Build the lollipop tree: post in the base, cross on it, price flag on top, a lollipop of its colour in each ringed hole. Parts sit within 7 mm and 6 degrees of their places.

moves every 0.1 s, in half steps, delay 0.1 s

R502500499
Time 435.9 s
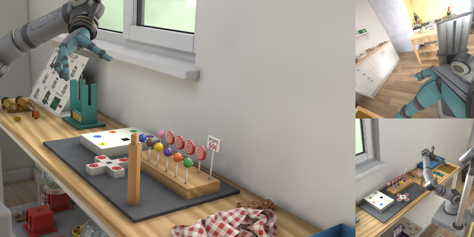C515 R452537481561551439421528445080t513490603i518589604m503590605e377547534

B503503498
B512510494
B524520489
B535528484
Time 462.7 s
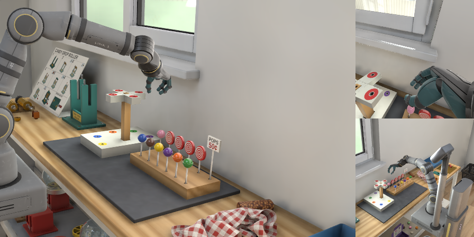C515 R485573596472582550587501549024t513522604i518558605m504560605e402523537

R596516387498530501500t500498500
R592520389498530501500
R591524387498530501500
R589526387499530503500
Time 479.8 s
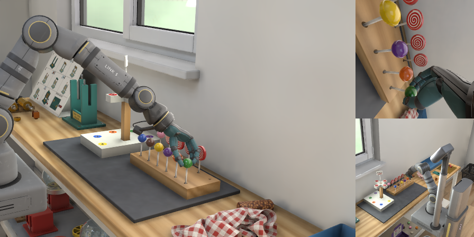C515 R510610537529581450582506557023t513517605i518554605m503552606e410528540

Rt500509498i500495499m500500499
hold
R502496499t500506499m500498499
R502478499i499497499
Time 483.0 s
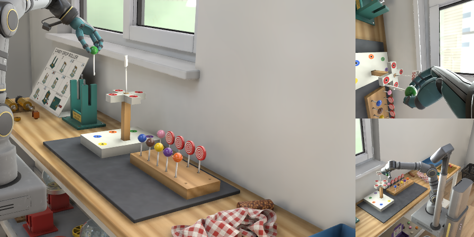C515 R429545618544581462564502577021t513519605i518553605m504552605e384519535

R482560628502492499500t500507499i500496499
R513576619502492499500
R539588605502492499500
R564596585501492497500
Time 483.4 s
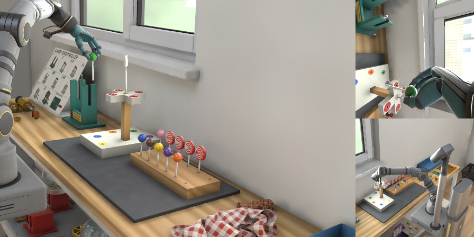C515 R426555638546581464561501579021t513519605i518553605m504553605e386526554

R584600568
R597602551502494499500
R605604537
R607606526
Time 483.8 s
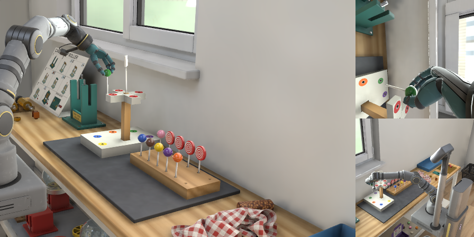C515 R439571650547581465558501581021t513519605i518553605m504553605e391536565

R605608516
R597612510
R582612505
R558598501
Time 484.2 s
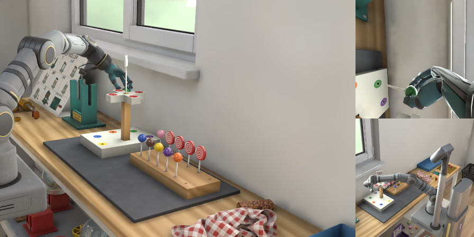C515 R455588653547581466558501582021t513519605i518553605m504553605e398544570

R535580498
R516550497t500505499i499497499
hold
hold
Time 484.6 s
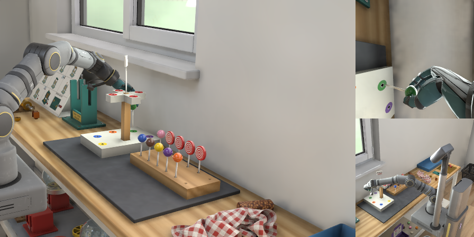C515 R460600653548581466557500582021t513519605i518553605m504553605e401548572

hold
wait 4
R503498497
hold
hold
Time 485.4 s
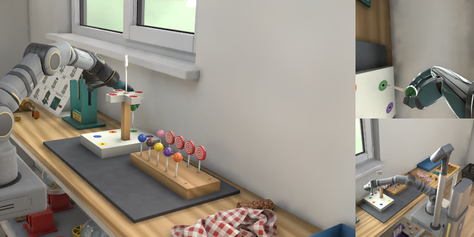C515 R461601653548581466557500582022t513519605i517553605m504552605e401548572

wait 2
R502502499497500499500
R503504501494500500500
R503508503492500501500
R503508503492500501500
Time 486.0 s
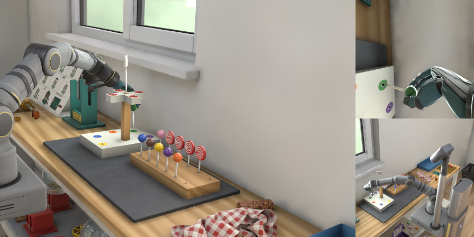C515 R461601653548581465557501582022t513519605i517553605m504552605e401549572

R505510502
R503512501496500501500
R503518501
R502524499498500501500
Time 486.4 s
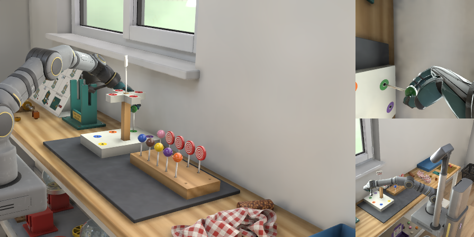C515 R461603653547580462558505582022t513519605i517553605m504552605e402552574

R502530499
R501532497
R501524497
hold
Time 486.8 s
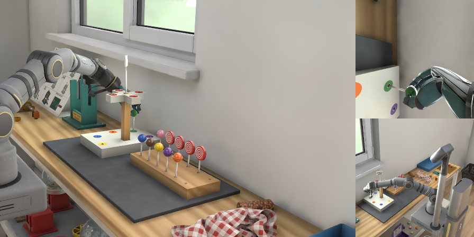C515 R461608653547579462558505582022t513519605i517553605m504552605e402554575

hold
hold
hold
Rt500504499i500498500m500499500
Rt500501500i500499500
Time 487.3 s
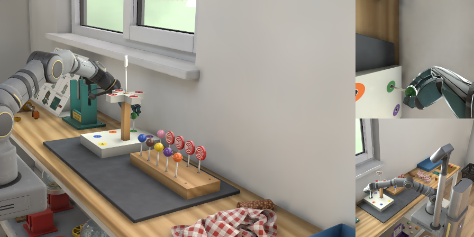C515 R461609653547579461558505582021t513519605i517553605m504552605e402555575

Rt500499500i500501500m500501500
Rt500499500m500501500
Rt500498500i500502500m500502500
Rt500497500i500503500m500503500
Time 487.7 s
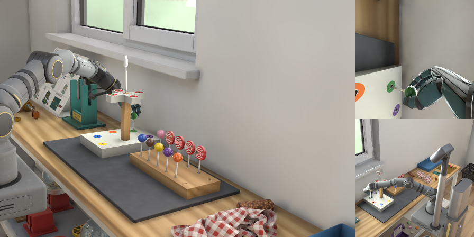C515 R461609653547579462557505582024t512517605i518554605m503553605e402555575

Rt500495500i500507500m500508500
Rt500495500i500509500m500510500
Rt500498500
hold
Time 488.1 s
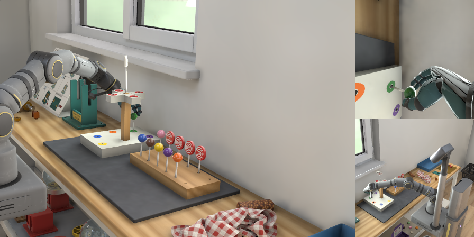C515 R461609653547579462557505582035t512513605i518561605m503560605e402555575

Rm500502500
Rt500501500i500501500
R500496500t501500500i500502500m500502500
R495478504m500501500
R487456511t500499500i500501500
